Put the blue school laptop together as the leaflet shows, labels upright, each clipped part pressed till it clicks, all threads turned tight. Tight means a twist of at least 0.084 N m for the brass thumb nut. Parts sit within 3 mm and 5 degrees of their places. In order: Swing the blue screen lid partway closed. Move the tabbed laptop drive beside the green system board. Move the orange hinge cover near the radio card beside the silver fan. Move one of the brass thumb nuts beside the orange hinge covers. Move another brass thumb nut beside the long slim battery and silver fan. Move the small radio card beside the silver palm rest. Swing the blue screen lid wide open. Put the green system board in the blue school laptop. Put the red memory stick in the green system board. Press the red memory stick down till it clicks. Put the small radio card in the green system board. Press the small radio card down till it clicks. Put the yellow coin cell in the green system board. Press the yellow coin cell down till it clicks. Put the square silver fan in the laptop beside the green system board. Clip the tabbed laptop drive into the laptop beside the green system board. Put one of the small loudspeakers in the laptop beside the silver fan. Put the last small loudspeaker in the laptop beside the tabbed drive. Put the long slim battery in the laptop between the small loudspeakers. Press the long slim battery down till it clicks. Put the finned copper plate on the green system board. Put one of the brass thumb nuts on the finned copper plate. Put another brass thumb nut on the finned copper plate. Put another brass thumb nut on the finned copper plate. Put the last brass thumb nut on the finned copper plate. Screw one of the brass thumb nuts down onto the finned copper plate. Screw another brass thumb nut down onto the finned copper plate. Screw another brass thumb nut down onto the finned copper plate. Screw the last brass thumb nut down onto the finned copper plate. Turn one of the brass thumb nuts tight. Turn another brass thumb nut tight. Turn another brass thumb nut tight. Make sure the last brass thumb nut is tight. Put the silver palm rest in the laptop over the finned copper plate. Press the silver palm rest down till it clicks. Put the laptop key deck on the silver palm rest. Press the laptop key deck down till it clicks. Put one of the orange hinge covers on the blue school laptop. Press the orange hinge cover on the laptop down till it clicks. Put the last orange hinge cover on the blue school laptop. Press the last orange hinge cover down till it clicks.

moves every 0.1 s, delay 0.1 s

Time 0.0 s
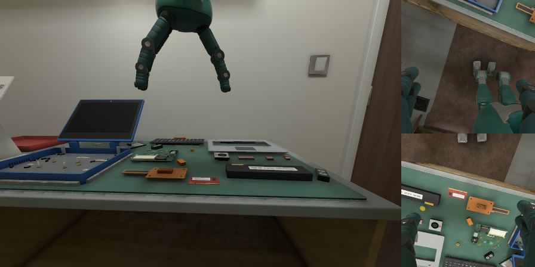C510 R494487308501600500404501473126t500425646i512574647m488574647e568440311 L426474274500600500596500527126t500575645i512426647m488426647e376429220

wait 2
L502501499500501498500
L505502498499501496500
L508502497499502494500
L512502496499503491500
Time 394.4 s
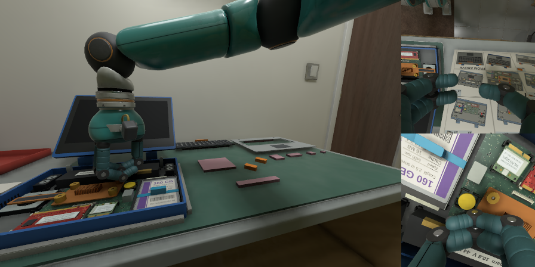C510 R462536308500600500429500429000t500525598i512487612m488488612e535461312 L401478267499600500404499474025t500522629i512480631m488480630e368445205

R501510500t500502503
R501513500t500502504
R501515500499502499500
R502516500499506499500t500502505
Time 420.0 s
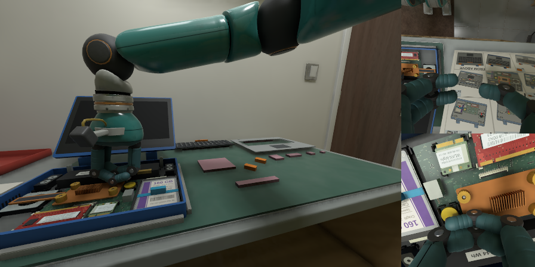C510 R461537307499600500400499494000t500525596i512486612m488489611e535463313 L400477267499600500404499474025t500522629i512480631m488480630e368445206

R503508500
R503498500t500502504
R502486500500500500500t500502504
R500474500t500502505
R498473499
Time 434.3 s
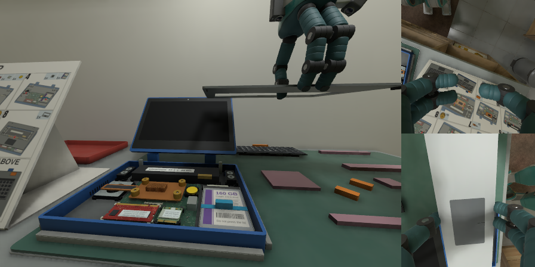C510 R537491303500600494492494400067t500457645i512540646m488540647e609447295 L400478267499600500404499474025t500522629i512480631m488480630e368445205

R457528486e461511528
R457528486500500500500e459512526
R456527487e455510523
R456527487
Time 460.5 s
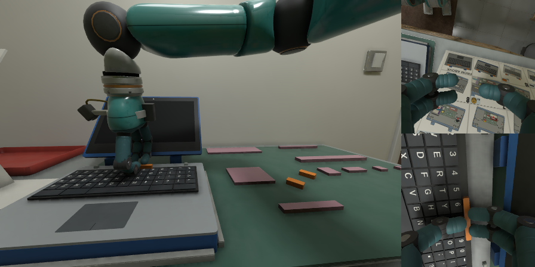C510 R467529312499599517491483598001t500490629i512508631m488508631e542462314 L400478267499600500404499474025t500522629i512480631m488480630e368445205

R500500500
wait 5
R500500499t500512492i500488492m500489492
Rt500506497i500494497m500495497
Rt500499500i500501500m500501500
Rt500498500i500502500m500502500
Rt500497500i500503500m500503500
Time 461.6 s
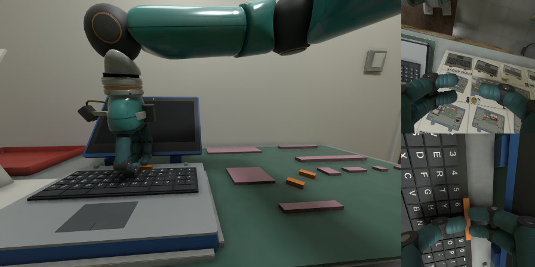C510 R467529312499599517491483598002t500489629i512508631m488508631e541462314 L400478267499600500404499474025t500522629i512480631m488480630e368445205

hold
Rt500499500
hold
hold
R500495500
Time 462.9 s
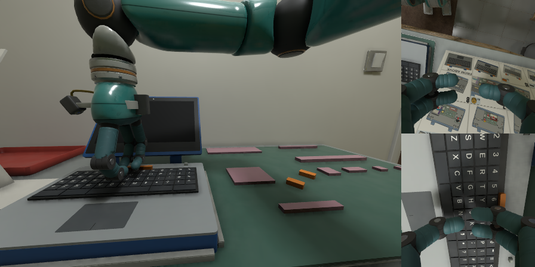C510 R468526300500600500491500600008t500487629i512512631m488512631e541463314 L400478267499600500404499474025t500522629i512480631m488480630e368445205

hold
R500504500
R500507500
R500508501499500501500
R500507501
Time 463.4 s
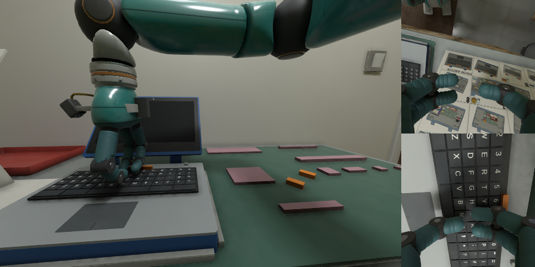C510 R468528300500600500491500600008t500487629i512512631m488512631e542465314 L400478267499600500404499474025t500522629i512480631m488480630e368445205

R500507500
R500508500
R500509499
R500511499t500501500
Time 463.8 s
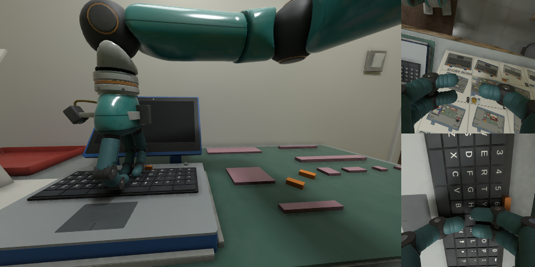C510 R468530300499600500491500600008t500487629i512511630m488511630e542466315 L401478267499600500404499474025t500522629i512480631m488480630e368445205

R500513499t500501501i500500501m500500501
R500515499t500500501m500501501
Rt500501500i500499500m500499500
Rt500504499i500497500m500497500
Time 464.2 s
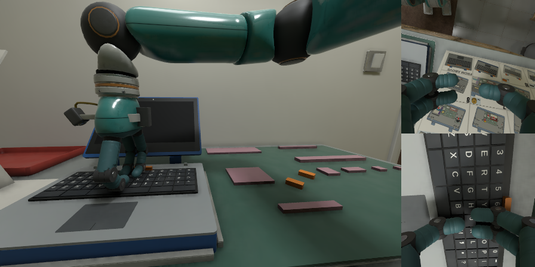C510 R468531301499600500491500600007t500487628i512511629m488512629e542467315 L401478267499600500404499474025t500522629i512480631m488480630e368445205

R500511499t500506498i500495499m500495499
R501507499t500507498i500494499m500494499
R501504497m500496500
R501500497t500502500m500498501e497496499
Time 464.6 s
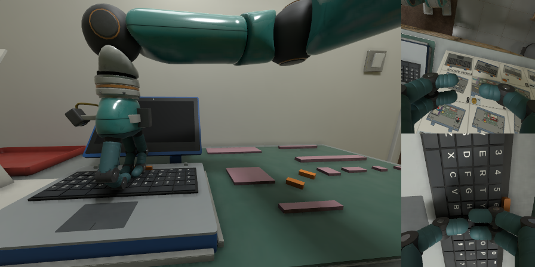C510 R468531301499600500491500600000t500494625i512507626m488507626e542467315 L400478267499600500404499474025t500522629i512480631m488480630e368445205

R500494498t500499502i500501502m500501502
R500489499t500493504i500506504m500506504
R500487500t500493504m500505503
R500488501
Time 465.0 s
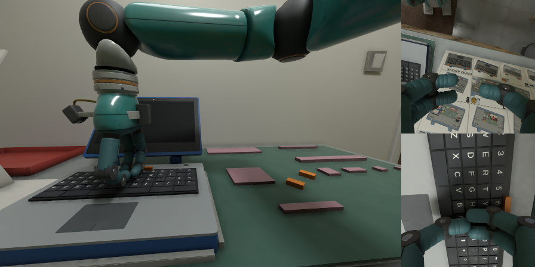C510 R468528300500600499491501600001t500491628i512509629m488509629e542464314 L401478267499600500404499474025t500522629i512480631m488480630e368445205

R500490501
R500494500
R500497500
hold
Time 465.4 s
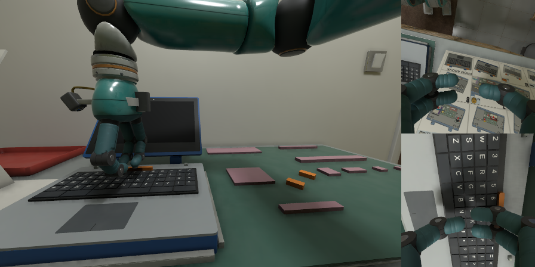C510 R468525300500600499491501600007t500487629i512511631m488511630e542463314 L401478267499600500404499474025t500522629i512480631m488480630e368445205

hold
hold
R509501497500498500500t500492500i500508500m500508500
R519501493500496500500t500484500i500517500m500517500
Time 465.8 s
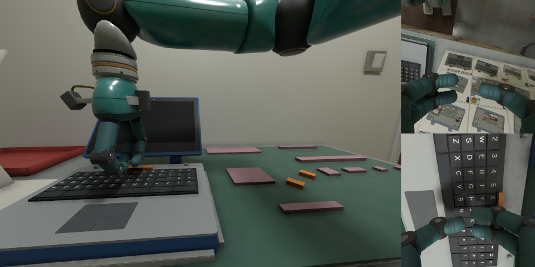C510 R470525300500600499490500599010t500486630i512513631m488513630e543463314 L400478267499600500404499474025t500522629i512480631m488480630e369445205

R531501490500493500500t500485501i500515500
R541501488500490500500
R549502490500488499500
R552502494500487499500e549496499
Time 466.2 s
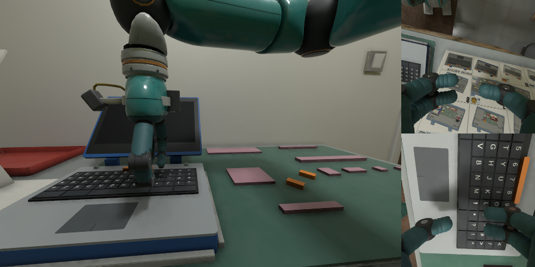C510 R487525295500600500476500597039t500471630i512527631m488528630e559463316 L400478267500600500404500474025t500522629i512480631m488480630e368445205

R553502501499487500500t500500499e552495494
R553502507499488499500t500500499
R551501513500488499500
R551502518500487499500
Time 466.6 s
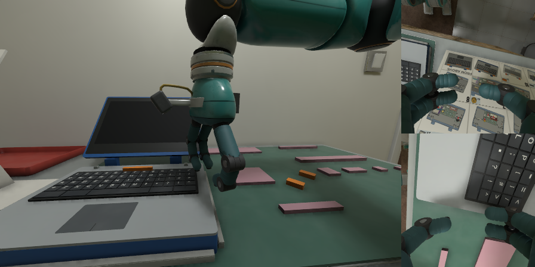C510 R510526298500600500458500591040t500471629i512528631m488528630e583461312 L400478267500600500404500474025t500522629i512480631m488480630e368445205

R550502520499488500500
R550502520499488500500
R550502520500488499500
R550501520501488499500
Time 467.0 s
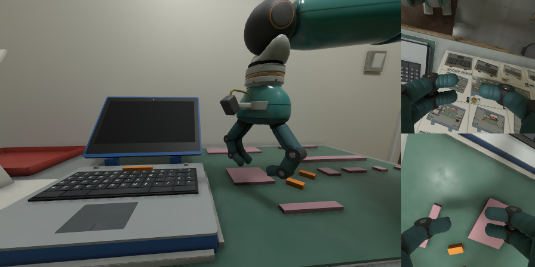C510 R532527307500600499442501581040t500471629i512528631m488528630e606459300 L400478267500600500404500474025t500522629i512480631m488480630e368445205

R550501520501487499500
R550502520500487500500
R548502519500488500500
R543503517500490499500
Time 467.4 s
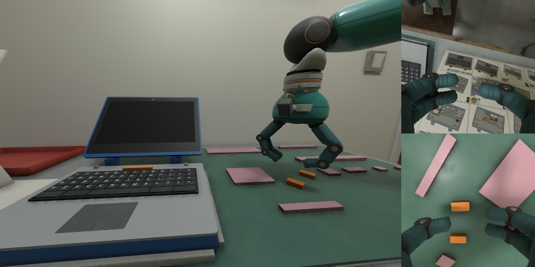C510 R553527316499600499428500569040t500471629i512528631m488528630e620456286 L400478267500600500404499474025t500522629i512480631m488480630e368445205

R528508511500493499500
R514512506
R505509503
hold
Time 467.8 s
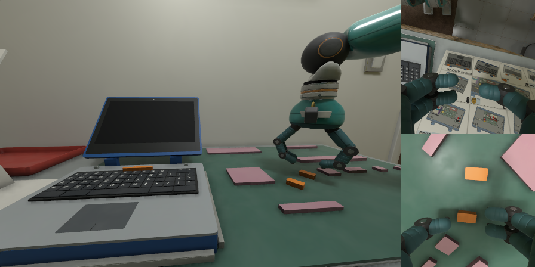C510 R561531319500600499424501565040t500471629i512528631m488528630e623455282 L400478267499600500404499474025t500522629i512480631m488480630e368445205

R500501499501499500500
hold
R500500500500500500500
hold
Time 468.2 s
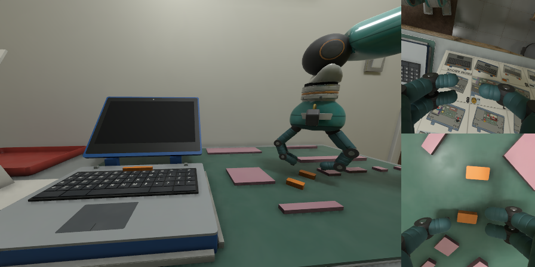C510 R561531319500600500423500564040t500471629i512528631m488528630e624455282 L400478267499600500404499474025t500522629i512480631m488480630e368445205

R500502501
R501504500500501500500
R502505500
R502505501500501500500
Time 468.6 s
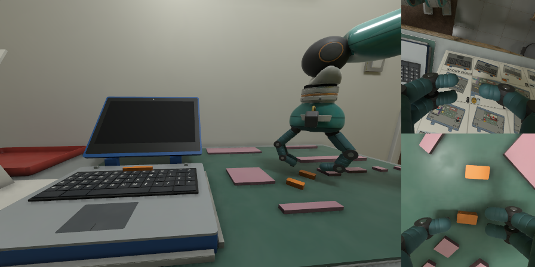C510 R561532319500600500424500565040t500471629i512528631m488528630e623456282 L400478267499600500404499474025t500522629i512480631m488480630e368445205

R501505501
R501506500499501500500
R501506500
R500505500e499498501
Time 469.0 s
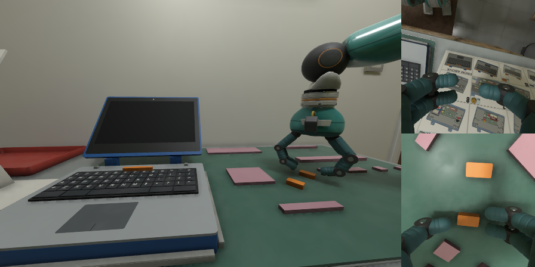C510 R562535320500600499425501566040t500471629i512528631m488528630e623457283 L401478267499600500404499474025t500522629i512480631m488480630e368445205

R500505500
R500505500
R500505500
R500505500
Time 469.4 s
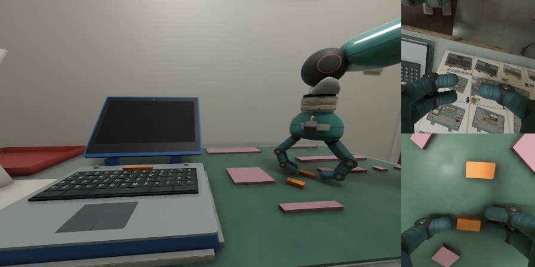C510 R562537320500600499425501566040t500471629i512528631m488528630e623456283 L400478267499600500404499474025t500522629i512480631m488480630e368445205

R500506500
R500506500
R500505500
R500499500m500500501
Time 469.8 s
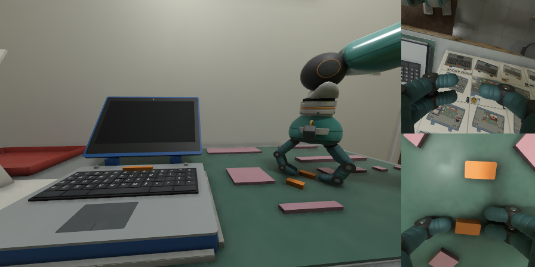C510 R562539320500600499425500566040t500471629i512527630m488528630e623457284 L400478267499600500404499474025t500522629i512480631m488480630e369445205

Ri500501501
R500500500
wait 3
Rt500505500i500495500m500495500
hold
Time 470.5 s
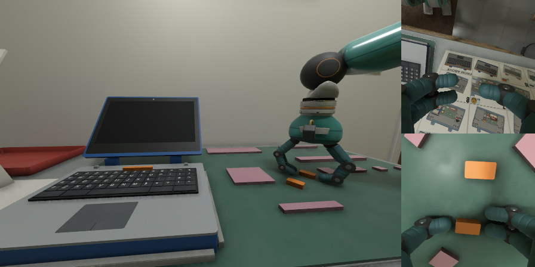C510 R562539320500600499425501566040t500471629i512528631m488528630e623457284 L400478267499600500404499474025t500522629i512480631m488480630e368445205

Ri500495500m500495500
Rt500503500i500495500m500495500
Ri500495500m500495500
Rt500502500i500495500m500495500
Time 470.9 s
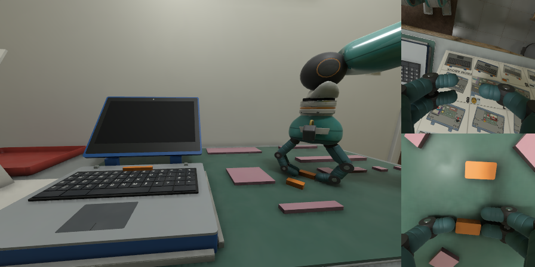C510 R562539320500600499425501566028t500476629i512522631m488522630e623457284 L400478267499600500404499474025t500522629i512480631m488480630e368445205

Rt500501500i500495500m500498500
Rt500498500i500495500m500501500
R501501500i500495500
R501502500i500495500
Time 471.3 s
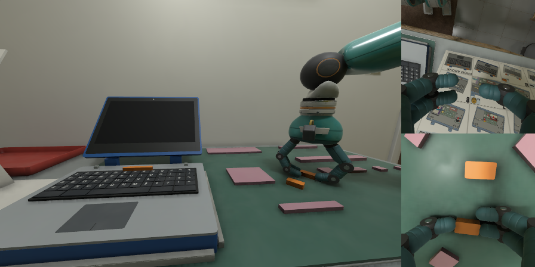C510 R562539320500600499425501566025t500476630i512516631m488520631e623457284 L400478267499600500404499474025t500522629i512480631m488480630e368445205

R500502500i500495500
R500502500i500495500
Ri500495500
Ri500495500
